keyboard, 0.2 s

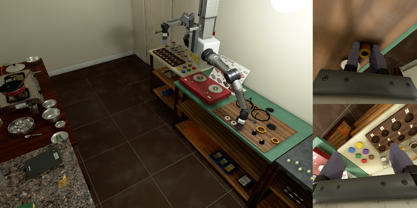R 90 1027 2477, 0 100 0, -8 0 100, 94. L 729 1350 1343, 0 100 0, -57 0 -82, 24. Base. Camera 2165, -1 63 78, 100 1 0

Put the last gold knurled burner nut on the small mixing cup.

L> a1 r17 w8 q6 x5
